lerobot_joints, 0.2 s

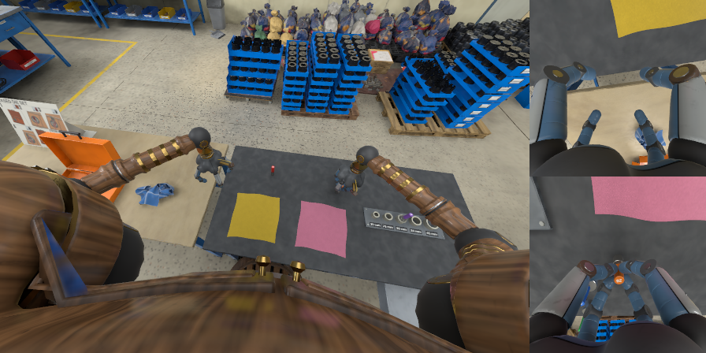R joints 68 56 -104 98 54 -83 -6, 602 -343 875, -1 0 -100, 72 69 0, 11, tips 0 -13 178, 16 0 178, 0 17 179, -15 0 178. L joints 75 62 -108 116 57 -88 82, 534 329 948, 0 0 -100, -82 -57 0, 110, tips 0 65 179, 65 0 179, 0 -65 179, -65 0 179. Torso joints 515. Base. Camera 103 10 1743, 50 8 -86, 15 -99 0
{"right_j1.pos": 67.6, "right_j2.pos": 56.1, "right_j3.pos": -104.4, "right_j4.pos": 98.4, "right_j5.pos": 54.2, "right_j6.pos": -82.9, "right_j7.pos": -6.2, "right_grip.pos": 6, "right_thumb_x.pos": 0.0, "right_thumb_y.pos": -13.4, "right_thumb_z.pos": 178.0, "right_index_x.pos": 16.2, "right_index_y.pos": -0.3, "right_index_z.pos": 177.7, "right_middle_x.pos": 0.4, "right_middle_y.pos": 17.2, "right_middle_z.pos": 178.9, "right_ring_x.pos": -14.6, "right_ring_y.pos": -0.4, "right_ring_z.pos": 178.3, "left_j1.pos": 74.5, "left_j2.pos": 61.7, "left_j3.pos": -107.9, "left_j4.pos": 116.2, "left_j5.pos": 56.5, "left_j6.pos": -88.0, "left_j7.pos": 81.9, "left_grip.pos": 56, "left_thumb_x.pos": 0.0, "left_thumb_y.pos": 64.9, "left_thumb_z.pos": 178.9, "left_index_x.pos": 64.5, "left_index_y.pos": 0.0, "left_index_z.pos": 179.1, "left_middle_x.pos": 0.0, "left_middle_y.pos": -64.7, "left_middle_z.pos": 178.8, "left_ring_x.pos": -64.5, "left_ring_y.pos": 0.0, "left_ring_z.pos": 179.1, "t1.pos": 514.9, "forward.pos": 0.0, "left.pos": 0.0, "turn_left.pos": 0.0}

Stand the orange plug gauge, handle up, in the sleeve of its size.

{"right_j1.pos": 67.7, "right_j2.pos": 56.3, "right_j3.pos": -104.2, "right_j4.pos": 98.8, "right_j5.pos": 54.4, "right_j6.pos": -83.3, "right_j7.pos": -6.1, "right_grip.pos": 0, "right_thumb_x.pos": 0.0, "right_thumb_y.pos": -2.5, "right_thumb_z.pos": 171.5, "right_index_x.pos": 0.3, "right_index_y.pos": 0.8, "right_index_z.pos": 168.3, "right_middle_x.pos": 0.3, "right_middle_y.pos": -1.7, "right_middle_z.pos": 167.0, "right_ring_x.pos": 3.3, "right_ring_y.pos": 0.7, "right_ring_z.pos": 167.4, "left_j1.pos": 74.6, "left_j2.pos": 61.7, "left_j3.pos": -107.9, "left_j4.pos": 116.2, "left_j5.pos": 56.5, "left_j6.pos": -88.0, "left_j7.pos": 81.9, "left_grip.pos": 56, "left_thumb_x.pos": 0.0, "left_thumb_y.pos": 65.0, "left_thumb_z.pos": 178.9, "left_index_x.pos": 64.3, "left_index_y.pos": 0.0, "left_index_z.pos": 179.4, "left_middle_x.pos": 0.0, "left_middle_y.pos": -64.5, "left_middle_z.pos": 179.3, "left_ring_x.pos": -64.3, "left_ring_y.pos": 0.0, "left_ring_z.pos": 179.4, "t1.pos": 515.1, "forward.pos": 0.0, "left.pos": 0.0, "turn_left.pos": 0.0}
